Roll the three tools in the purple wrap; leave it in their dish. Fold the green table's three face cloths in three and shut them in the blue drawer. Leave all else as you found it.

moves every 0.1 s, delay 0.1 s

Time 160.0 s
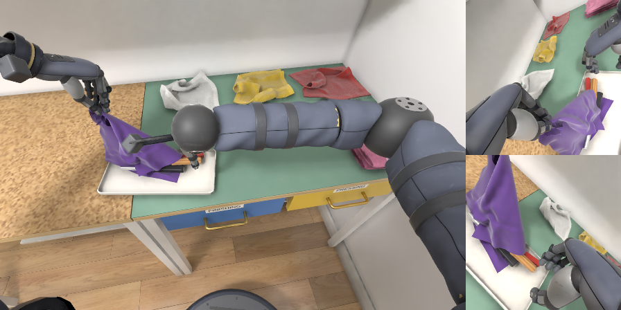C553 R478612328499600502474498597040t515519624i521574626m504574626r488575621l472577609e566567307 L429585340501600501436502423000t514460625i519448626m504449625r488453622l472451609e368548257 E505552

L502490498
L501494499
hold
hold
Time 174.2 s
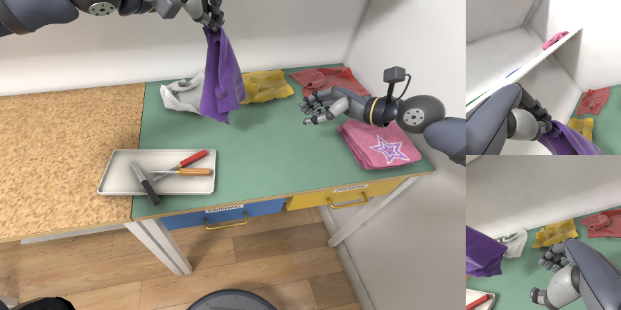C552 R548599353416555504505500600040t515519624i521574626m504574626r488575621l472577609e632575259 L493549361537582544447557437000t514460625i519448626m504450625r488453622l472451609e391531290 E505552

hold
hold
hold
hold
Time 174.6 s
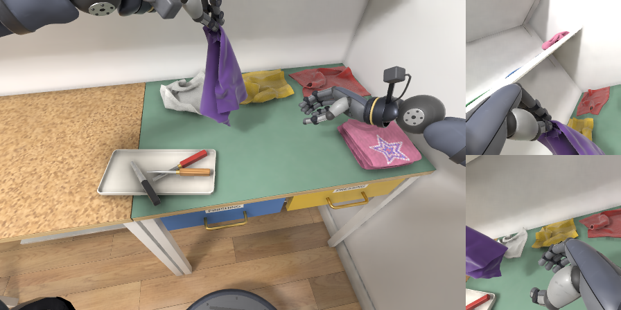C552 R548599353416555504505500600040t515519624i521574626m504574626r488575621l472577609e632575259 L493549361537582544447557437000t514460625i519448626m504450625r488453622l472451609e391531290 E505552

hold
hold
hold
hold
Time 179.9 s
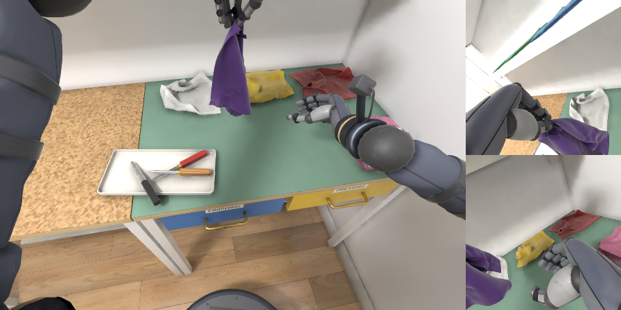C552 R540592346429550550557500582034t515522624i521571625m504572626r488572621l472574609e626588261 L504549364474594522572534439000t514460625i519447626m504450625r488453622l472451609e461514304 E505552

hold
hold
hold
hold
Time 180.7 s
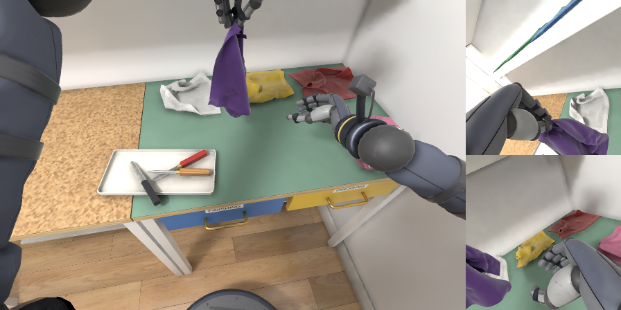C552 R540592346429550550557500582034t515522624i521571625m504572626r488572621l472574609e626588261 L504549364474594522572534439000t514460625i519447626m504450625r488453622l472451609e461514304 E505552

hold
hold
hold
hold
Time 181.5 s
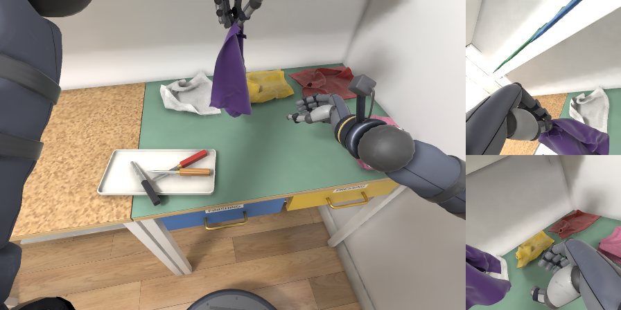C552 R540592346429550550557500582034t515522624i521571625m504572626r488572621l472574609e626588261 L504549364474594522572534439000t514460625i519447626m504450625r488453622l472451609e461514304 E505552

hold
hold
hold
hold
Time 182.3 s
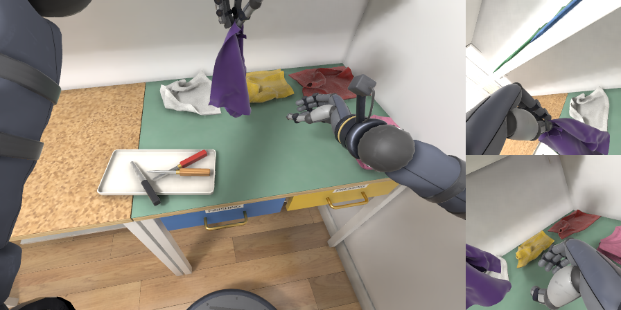C552 R540592346429550550557500582034t515522624i521571625m504572626r488572621l472574609e626588261 L504549364474594522572534439000t514460625i519447626m504450625r488453622l472451609e461514304 E505552

hold
hold
hold
hold
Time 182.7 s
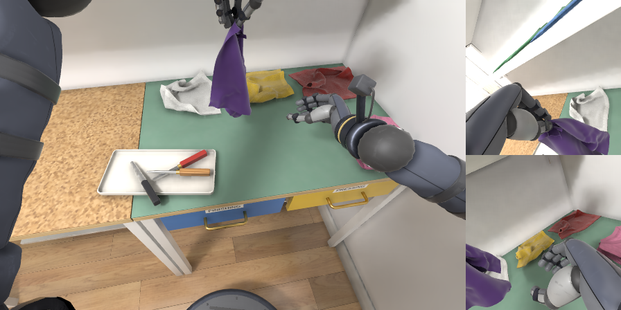C552 R540592346429550550557500582034t515522624i521571625m504572626r488572621l472574609e626588261 L504549364474594522572534439000t514460625i519447626m504450625r488453622l472451609e461514304 E505552

hold
hold
hold
hold
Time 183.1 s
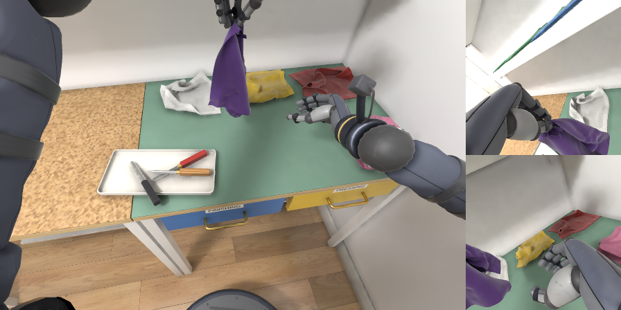C552 R540592346429550550557500582034t515522624i521571625m504572626r488572621l472574609e626588261 L504549364474594522572534439000t514460625i519447626m504450625r488453622l472451609e461514304 E505552

hold
hold
hold
hold
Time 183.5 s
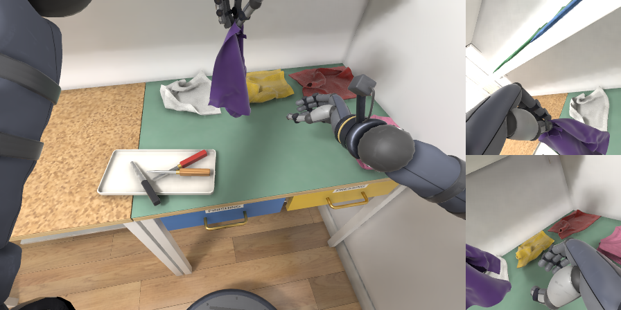C552 R540592346429550550557500582034t515522624i521571625m504572626r488572621l472574609e626588261 L504549364474594522572534439000t514460625i519447626m504450625r488453622l472451609e461514304 E505552

hold
hold
hold
hold
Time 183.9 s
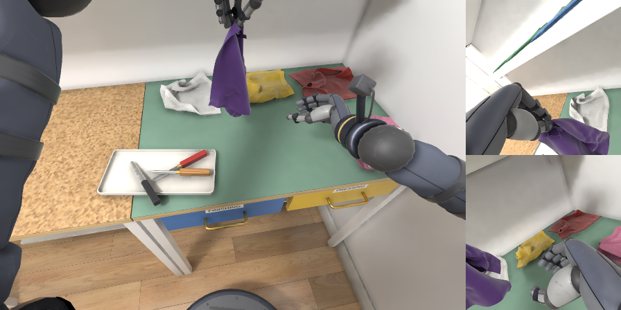C552 R540592346429550550557500582034t515522624i521571625m504572626r488572621l472574609e626588261 L504549364474594522572534439000t514460625i519447626m504450625r488453622l472451609e461514304 E505552

hold
hold
hold
hold
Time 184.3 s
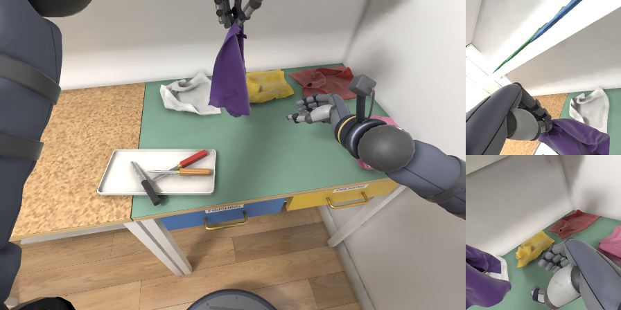C552 R540592346429550550557500582034t515522624i521571625m504572626r488572621l472574609e626588261 L504549364474594522572534439000t514460625i519447626m504450625r488453622l472451609e461514304 E505552

hold
hold
hold
hold
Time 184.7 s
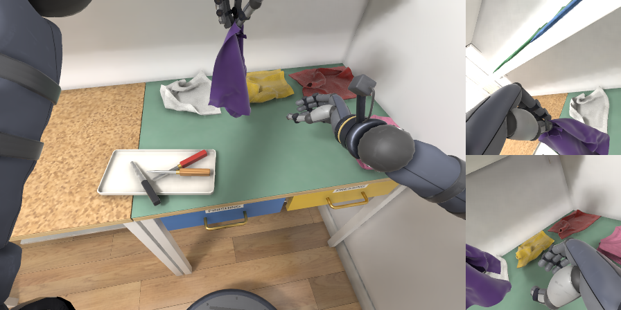C552 R540592346429550550557500582034t515522624i521571625m504572626r488572621l472574609e626588261 L504549364474594522572534439000t514460625i519447626m504450625r488453622l472451609e461514304 E505552

hold
hold
hold
hold
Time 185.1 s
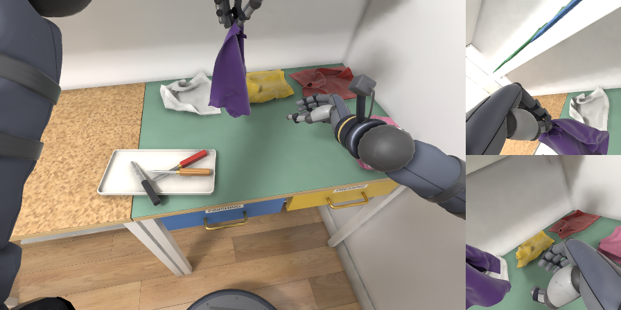C552 R540592346429550550557500582034t515522624i521571625m504572626r488572621l472574609e626588261 L504549364474594522572534439000t514460625i519447626m504450625r488453622l472451609e461514304 E505552

hold
hold
hold
hold
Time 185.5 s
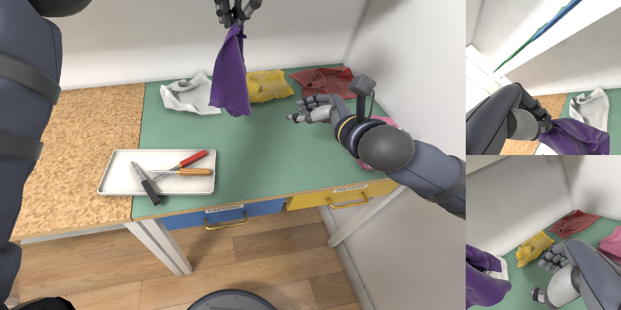C552 R540592346429550550557500582034t515522624i521571625m504572626r488572621l472574609e626588261 L504549364474594522572534439000t514460625i519447626m504450625r488453622l472451609e461514304 E505552

hold
hold
hold
hold
hold
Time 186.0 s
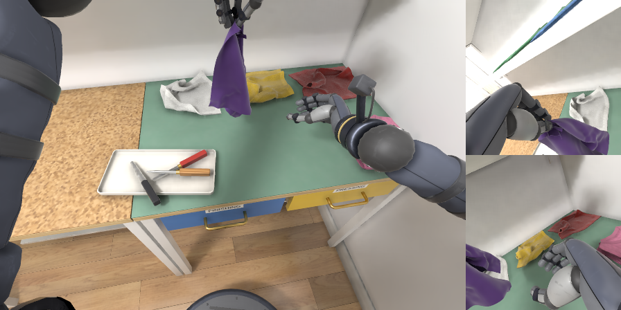C552 R540592346429550550557500582034t515522624i521571625m504572626r488572621l472574609e626588261 L504549364474594522572534439000t514460625i519447626m504450625r488453622l472451609e461514304 E505552

hold
hold
hold
hold
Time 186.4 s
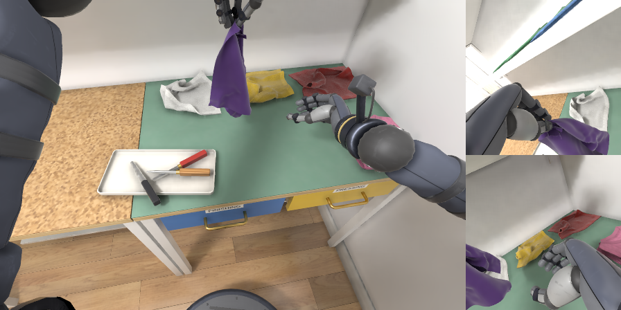C552 R540592346429550550557500582034t515522624i521571625m504572626r488572621l472574609e626588261 L504549364474594522572534439000t514460625i519447626m504450625r488453622l472451609e461514304 E505552

hold
hold
hold
hold
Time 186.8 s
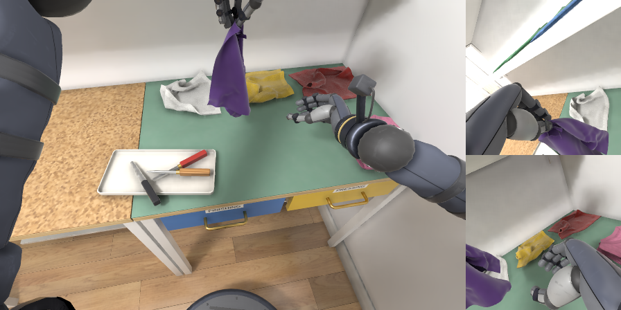C552 R540592346429550550557500582034t515522624i521571625m504572626r488572621l472574609e626588261 L504549364474594522572534439000t514460625i519447626m504450625r488453622l472451609e461514304 E505552

hold
hold
hold
hold
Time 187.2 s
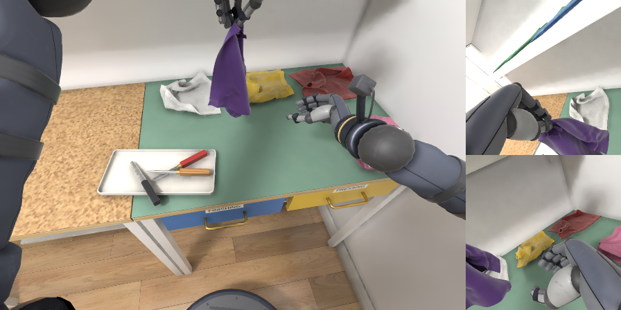C552 R540592346429550550557500582034t515522624i521571625m504572626r488572621l472574609e626588261 L504549364474594522572534439000t514460625i519447626m504450625r488453622l472451609e461514304 E505552

hold
hold
hold
hold
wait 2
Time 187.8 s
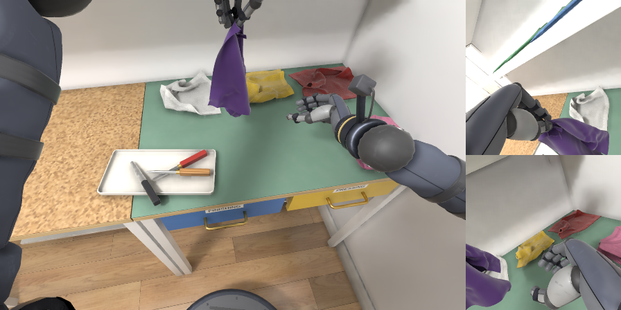C552 R540592346429550550557500582034t515522624i521571625m504572626r488572621l472574609e626588261 L504549364474594522572534439000t514460625i519447626m504450625r488453622l472451609e461514304 E505552

hold
hold
hold
hold
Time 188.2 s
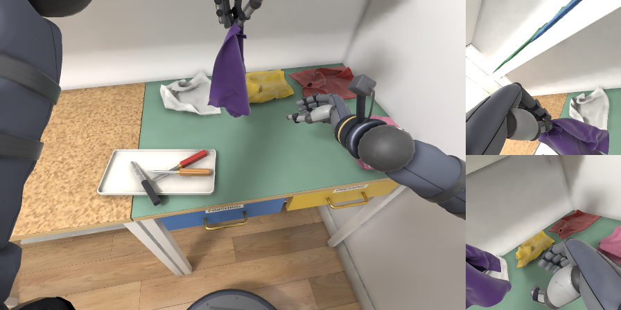C552 R540592346429550550557500582034t515522624i521571625m504572626r488572621l472574609e626588261 L504549364474594522572534439000t514460625i519447626m504450625r488453622l472451609e461514304 E505552

hold
hold
hold
hold
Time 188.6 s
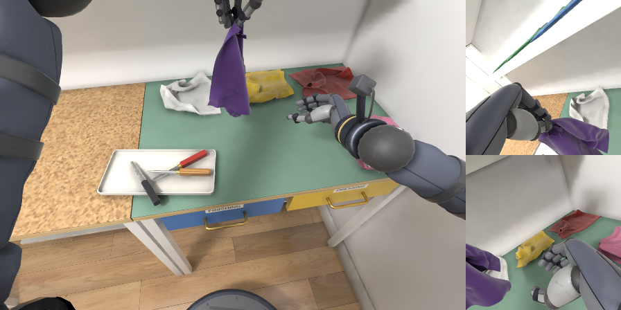C552 R540592346429550550557500582034t515522624i521571625m504572626r488572621l472574609e626588261 L504549364474594522572534439000t514460625i519447626m504450625r488453622l472451609e461514304 E505552

hold
hold
hold
hold
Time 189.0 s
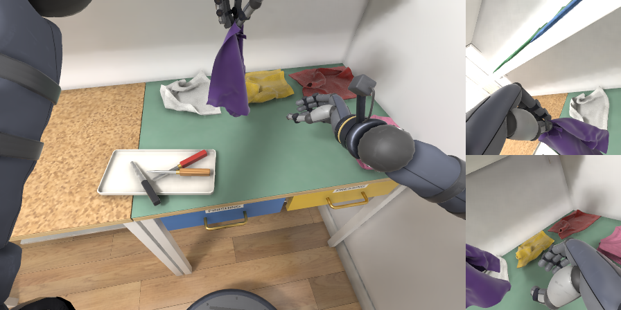C552 R540592346429550550557500582034t515522624i521571625m504572626r488572621l472574609e626588261 L504549364474594522572534439000t514460625i519447626m504450625r488453622l472451609e461514304 E505552

hold
hold
hold
hold
hold
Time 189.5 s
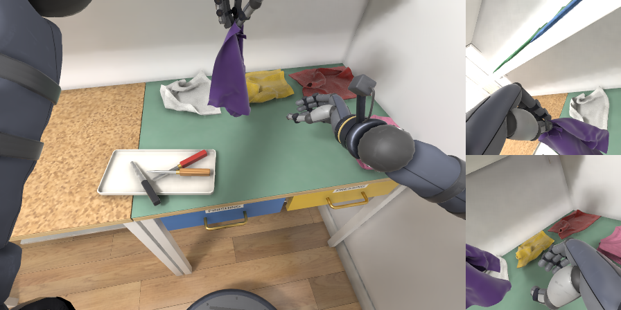C552 R540592346429550550557500582034t515522624i521571625m504572626r488572621l472574609e626588261 L504549364474594522572534439000t514460625i519447626m504450625r488453622l472451609e461514304 E505552

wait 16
R494500512500496500500t500502500m500499500r500496500l500496500
R487500525500492500500t501507499i500497500m500497499
R485500528500491500500t500503500m500496500r500498500
R485501526500491500500t500504499m500498499r500499500
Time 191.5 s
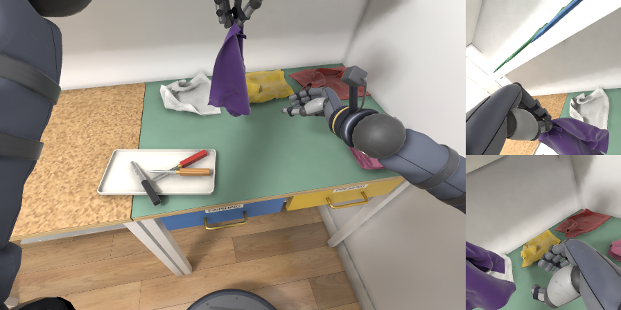C552 R536592353425550544551500586029t515526624i521570625m504570625r488569621l472570609e624588264 L504549364474594522572534439000t514460625i519447626m504450625r488453622l472451609e461514305 E505552

R486500523500490500500t501511498i500495499m500497499
R486500520500491500500t500502500i500499500m500499500
R487500517501492500500t500506499i500496499m500497500
R486501514500494500500t499494502i500501501m500501501
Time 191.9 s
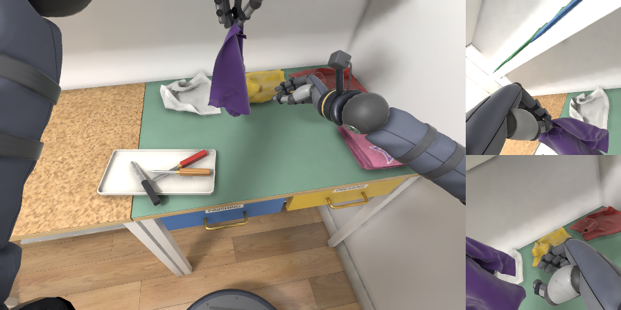C552 R529592363419550532537500593019t516532623i521566625m504566625r488568621l472570609e618586273 L504549364474594522572534439000t514460625i519447626m504450625r488453622l472451609e461514304 E505552

R486502511500497499500
R485502509t500494501
R484502507500500500500
R484502506
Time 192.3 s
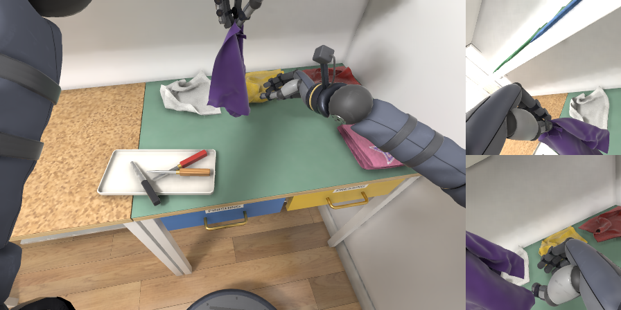C552 R522593367419550529534500594026t515526625i521567626m504568626r488568621l472570609e613587279 L504549364474594522572534439000t514460625i519447626m504450625r488453622l472451609e461514304 E505552

R485503506
R486502505
R487502503e491500508
R489501502
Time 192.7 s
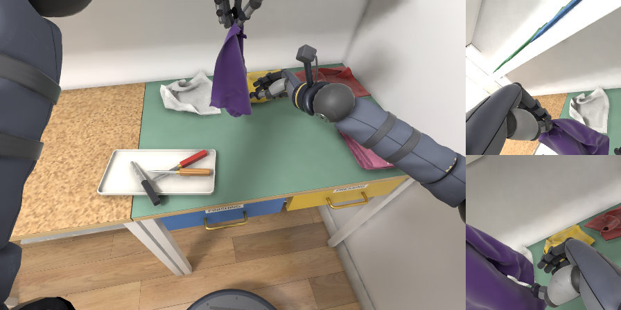C552 R516594369419550530534500594026t515526624i521567626m504568626r488568621l472570609e608588283 L504549364474594522572534439000t514460625i519447626m504450625r488453622l472451609e461514304 E505552

R491501502
R493501501
R493500501
R493500501
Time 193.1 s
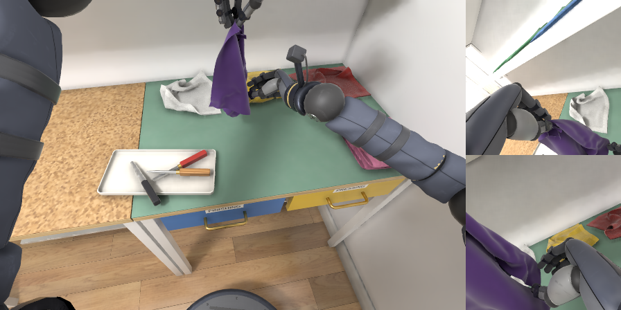C552 R513594370419550530534500594026t515526624i521567626m504568626r488568621l472570609e606588284 L504549364474594522572534439000t514460625i519447626m504450625r488453622l472451609e461514304 E505552

R495500501
R497500502
R498500503
R498499504
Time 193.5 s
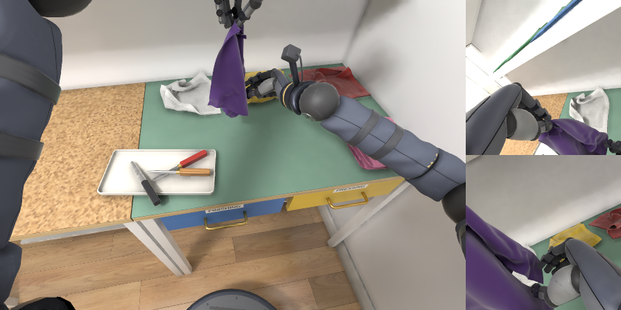C552 R511594371419550530534500594026t515526624i521567626m504568626r488568621l472570609e604589286 L504549364474594522572534439000t514460625i519447626m504450625r488453622l472451609e461514304 E505552

R498499505
R498500505
R499500503
hold
